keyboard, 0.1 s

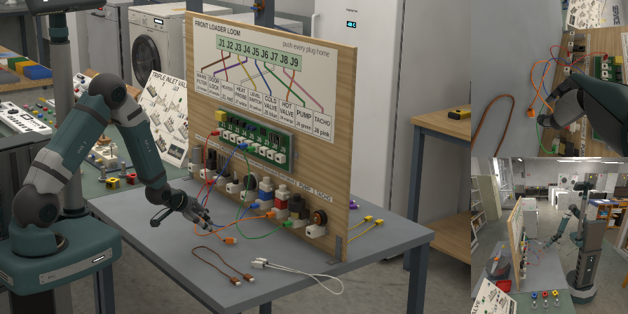R -87 924 2009, 70 71 0, 3 -2 100, 18, tips 15 24 124, 15 71 125, 6 44 74. Base. Camera 995, 0 33 94, 100 1 0

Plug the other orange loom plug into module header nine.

> d14 f9 w5 e1
